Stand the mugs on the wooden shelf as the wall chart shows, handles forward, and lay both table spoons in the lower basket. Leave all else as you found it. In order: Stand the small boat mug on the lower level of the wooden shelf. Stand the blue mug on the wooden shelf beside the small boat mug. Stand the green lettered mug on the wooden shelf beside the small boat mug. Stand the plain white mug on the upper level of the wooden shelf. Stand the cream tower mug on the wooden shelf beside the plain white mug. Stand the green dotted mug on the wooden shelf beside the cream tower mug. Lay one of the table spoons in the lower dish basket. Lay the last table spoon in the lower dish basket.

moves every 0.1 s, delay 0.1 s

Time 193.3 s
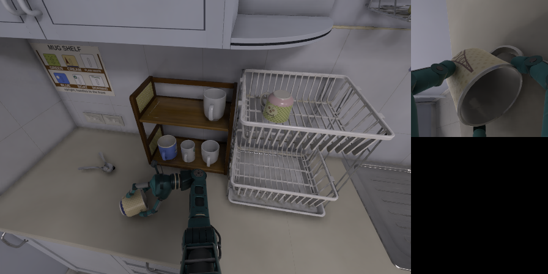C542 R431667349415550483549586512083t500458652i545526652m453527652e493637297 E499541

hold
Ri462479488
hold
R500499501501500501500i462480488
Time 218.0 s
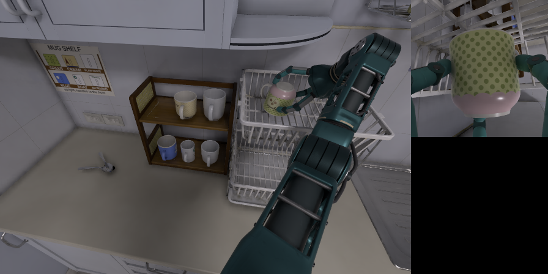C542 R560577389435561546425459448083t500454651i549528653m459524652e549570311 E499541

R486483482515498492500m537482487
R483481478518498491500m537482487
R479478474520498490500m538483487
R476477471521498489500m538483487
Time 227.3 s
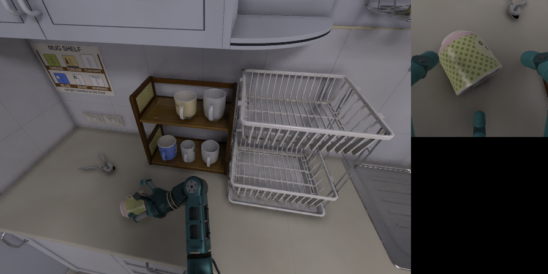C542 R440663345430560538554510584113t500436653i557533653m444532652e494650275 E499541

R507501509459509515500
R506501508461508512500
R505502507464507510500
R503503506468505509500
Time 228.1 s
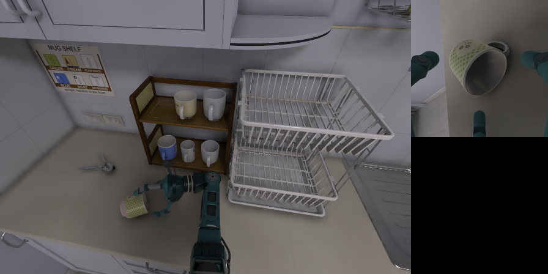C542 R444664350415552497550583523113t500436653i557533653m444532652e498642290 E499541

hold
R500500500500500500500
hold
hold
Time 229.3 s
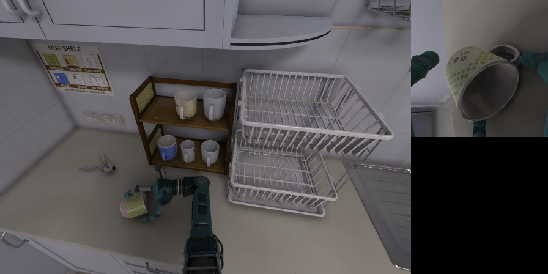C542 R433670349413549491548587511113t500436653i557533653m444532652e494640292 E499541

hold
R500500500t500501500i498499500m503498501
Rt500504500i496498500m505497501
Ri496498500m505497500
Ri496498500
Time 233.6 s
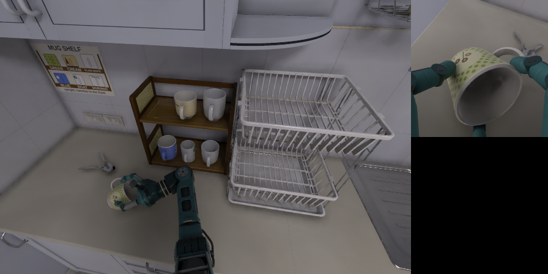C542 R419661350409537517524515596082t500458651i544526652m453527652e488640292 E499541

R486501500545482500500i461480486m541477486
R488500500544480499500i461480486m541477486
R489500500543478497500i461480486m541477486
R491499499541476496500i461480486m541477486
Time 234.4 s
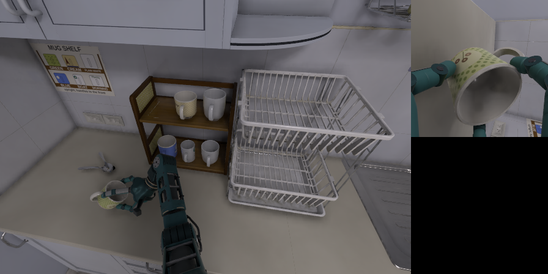C542 R411662349406533493468418547082t500458651i544526652m453527652e480635297 E499541

R497496495528469492500i460480486m541477486
R498496494526468492500i460480486m541477486
R498495493523468491500i460480486m541477486
R499496492520469489500i460481486m541477486
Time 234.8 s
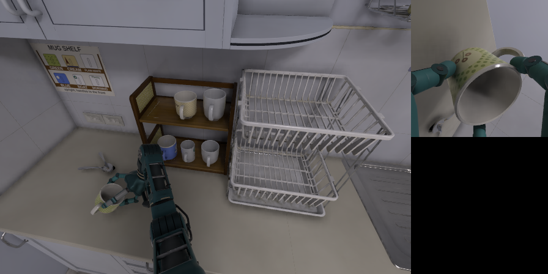C542 R410661346419551470448415494082t500458651i544526652m453527652e473629302 E499541

R499496491518469488500i460481486m541477486
R500497490516469487500i460481486m541478486
R500497490514470486500i460481486m541478486
R500497489512472485500i460481486m541478486
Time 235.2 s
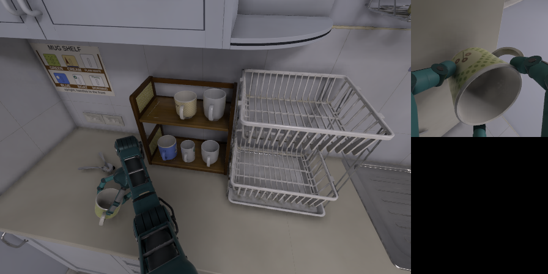C542 R411661342448572455447431451082t500458651i544526652m453527652e464623303 E499541

R500497489510475484500i460481486m541478486
R501498489508479485500t500527492i460481486m541478486
R502499490507482486500i460481486m541478486
R502500491506486488500i460481486m541478486
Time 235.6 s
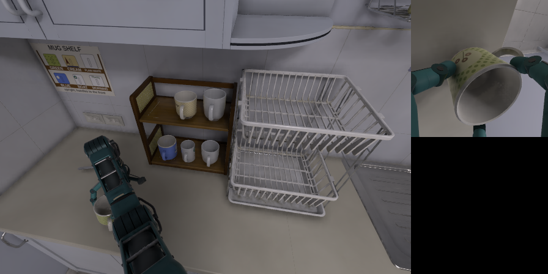C542 R412660338481587454455450426082t500458652i544526652m453527652e454619301 E499541

R501501493505489490500i460481486m541478486
R501507495503492492500i460481486m541478486
R501512496502495495500i460481486m541478486
R501514498501498497500i460482486m541478486
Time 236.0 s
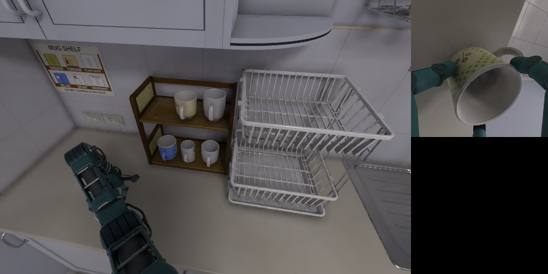C542 R413662336499590457460461417082t500458652i544526652m453527652e449618297 E499541

R501512499i460482486m541478486
R500507500i459482486m541478486
Ri459482486m541478486
R500500500i459482486m541478486
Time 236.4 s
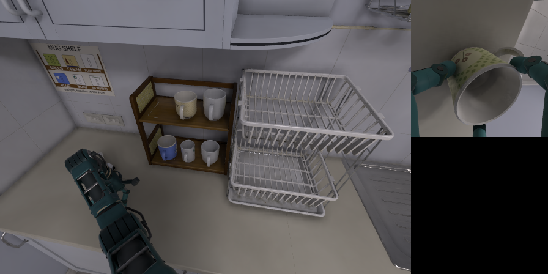C542 R413667335502591458461462416082t500458652i544526652m453527652e449619296 E499541

Ri459482486m541478486
Rt500520495i469486492m532483492
Rt500507499i489495499m511494499
Rt500499500i500500501m499500500
Rt500499500i501500500
Rt500499500i501500500m499501500
Rt500498500i501501500m499501500
Rt500493500i504502500m496502500
Rt500484500i510506500m491505500
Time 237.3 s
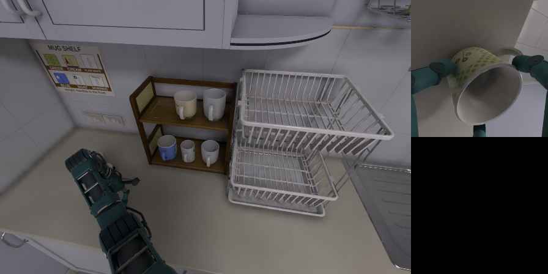C542 R413667335502591458461462416089t500455652i547527653m450529652e449619296 E499541

Rt500484500m491505500
Ri505503500m495503500
Ri499500500m499500500
Rm502499500
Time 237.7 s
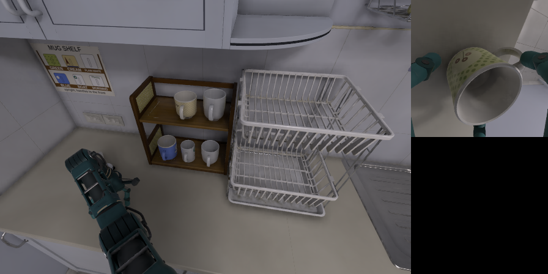C542 R413667335502591458461462416113t500438652i556532653m442534653e449619296 E499541

Rm504498500
hold
hold
R500490504
R500480509
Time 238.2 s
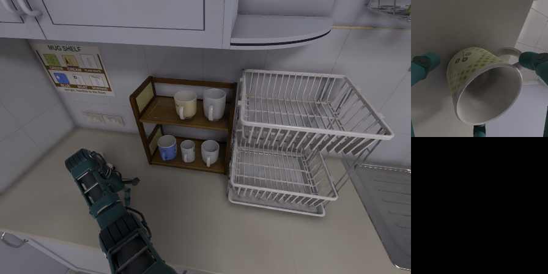C542 R413667335502591458461462416109t500437652i555532653m445532653e449619296 E499541

R500476511501499501500
R501480509503498503500
R501485505506496505500
R503490501508495507500
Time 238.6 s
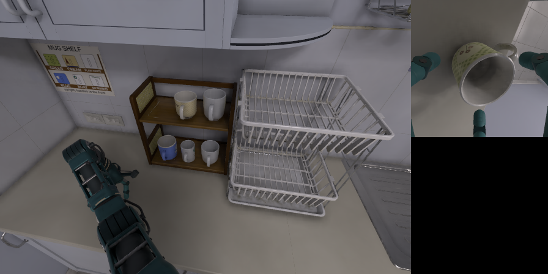C542 R413659339501592460463463415109t500437652i555531653m445532653e448616298 E499541

R504494497512492510500
R506495495516489513500
R509496491520486516500
R511496489522484517500
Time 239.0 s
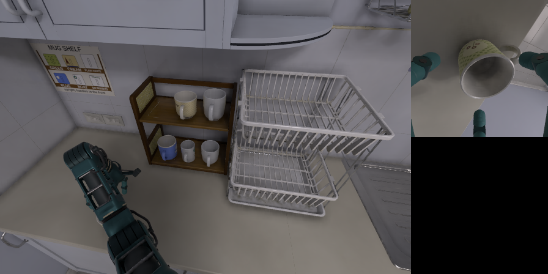C542 R414656339492597475477474406109t500437652i555531653m445532653e453626292 E499541

R512498486525482518500
R511500485527480517500
R510502484528480515500
R508503486526481513500
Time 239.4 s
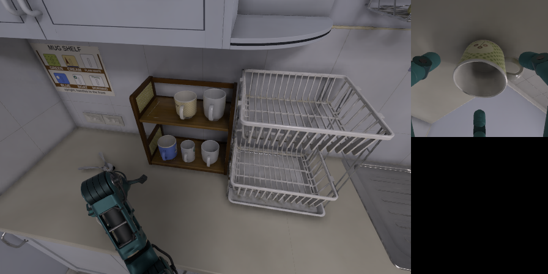C542 R418655335471596505504506400109t500437652i555531653m445532653e468644276 E499541

R506504489522485510500
R504505492518488507500
R502505495514491504500
R500505497511493503500
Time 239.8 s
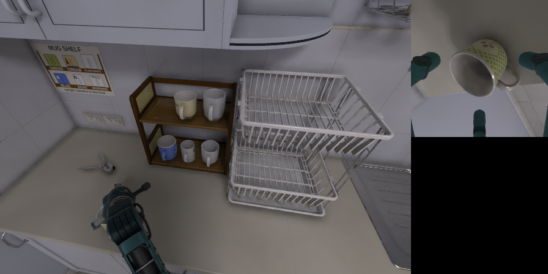C542 R420656331454585526523539411109t500437652i554531653m445532653e484653258 E499541

hold
R500502499502499501500
hold
hold
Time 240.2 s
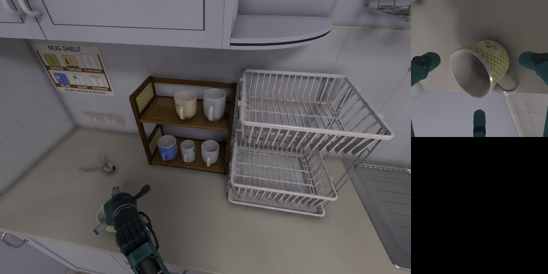C542 R420657330450581531527549417109t500437652i554531653m445532653e488655253 E499541

R494508503
R489517507
R486522509
R487521509
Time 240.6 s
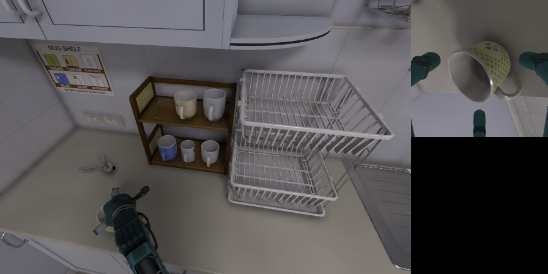C542 R418661331450581531527549417109t500437652i554531653m445532653e488654253 E499541

R489518507501499500500
R492513505
R496507502
R498502501
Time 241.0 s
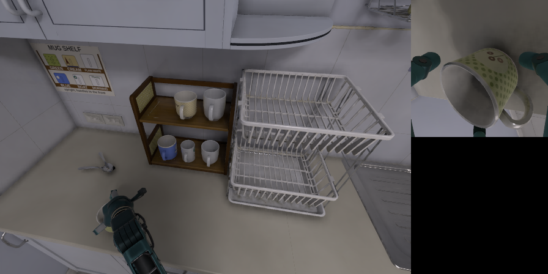C542 R414668334450581531528549417109t500437652i554531653m445532653e487654254 E499541

hold
R500500500
Rt500501500i498499500m502499500
Rt500504500i496498500m504498500
Rm504498500
Rt500503500i496498500m504498500
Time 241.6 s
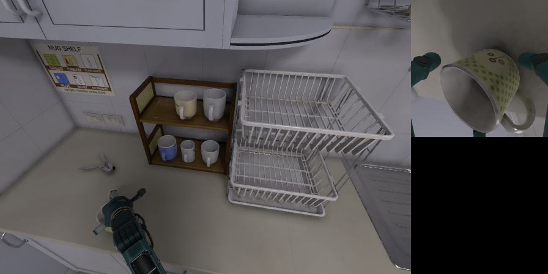C542 R413669334450581531528549417106t500439652i553531653m447531653e487654254 E499541

Rt500502500i496498500m504498500
Rt500502500i496498500m504498500
Rt500503500i496498500m504498500
Rt500503500i496498500m499500500
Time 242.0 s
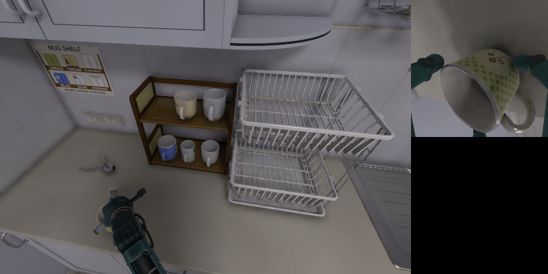C542 R413669334450581531528549417098t500442652i549528653m451528652e487654254 E499541

Rt500503500i496498500
Rt500498500i496498500
Rt500506500i493496499m509495500
Rt500519498i478487495m525486496
Rt500531494i464479488m538478489
Rt500533493i461478485m542476486
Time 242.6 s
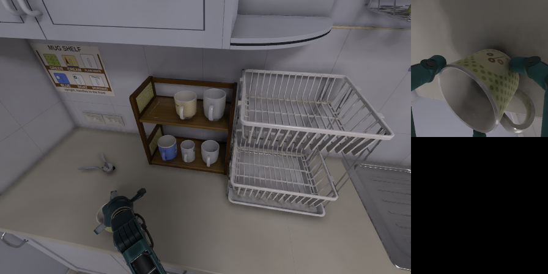C542 R413669334450581531528549417091t500445652i544525652m452528653e487654254 E499541

R500499500t500531494
R500494500t500529494i464479486m543475486
R500488500m542476487
R499482501i466481487
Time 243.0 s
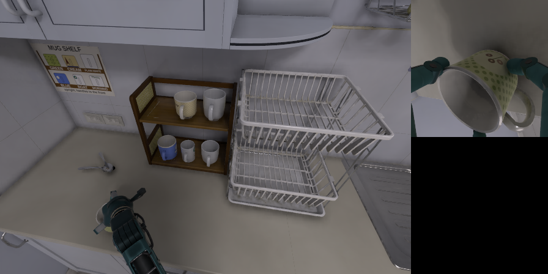C542 R413668334450581531528549417085t500450652i540523652m452528652e487654254 E499541

R500482500
R500486500i467483487m542476486
Ri467483487
Ri467483487
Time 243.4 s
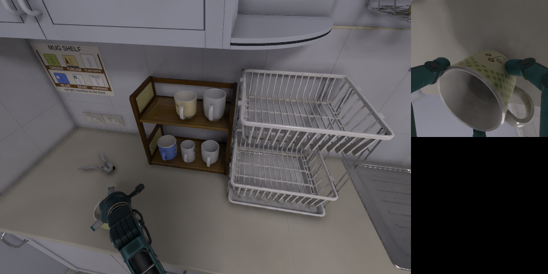C542 R413662334450581531528549417084t500450652i538522652m451528653e485654256 E499541

Ri467483487
R501498500500501500500i466484487
R504491505500502500500i466484487
R507482512500504500500i466484487
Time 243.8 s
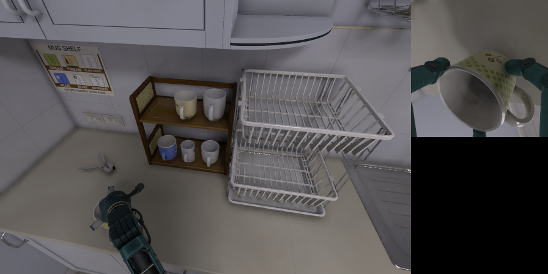C542 R413661334451581532527549417084t500450652i538522652m451528653e485654256 E499541

R511471522500507499500i466485487
R514463530500510499500i466485487
R518457536501512499500i466485487
R520454539501513499500i465485487
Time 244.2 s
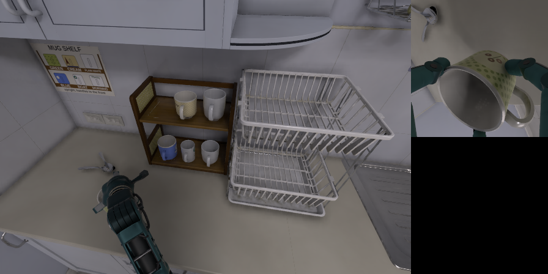C542 R418649344455581537519549415084t500450652i538522652m451528653e480652264 E499541

R521451541500513499500i465486487
R522451541500514499500i465486487
R522452541500514499500i465486487
R522452540500513499500i465486487
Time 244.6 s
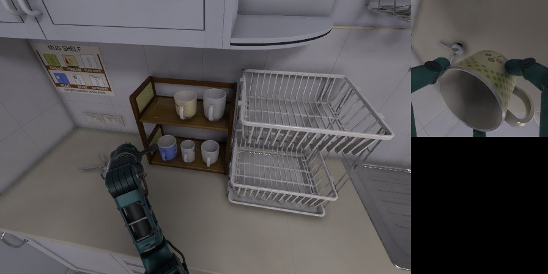C542 R427630361464582545503549413084t500450652i538522652m451528653e472643281 E499541

R522451541500513500500t500527494i465487487
R523452541500513500500i465487487
R523453541499513500500i465487488
R523456541499513500500i465487488
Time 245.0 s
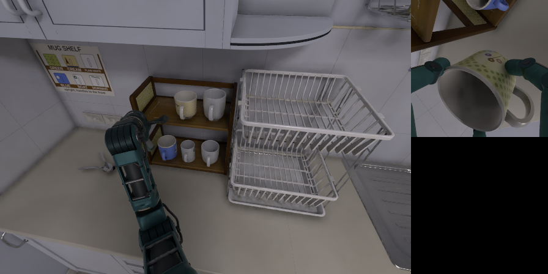C542 R437611378473582550487548413084t500450651i538522652m451528653e467629299 E499541

R521461540500512500500i465488488
R519469539500511499500i465488488
R516477538499510499500i465488488
R515485538498509499500t499526495i465488488
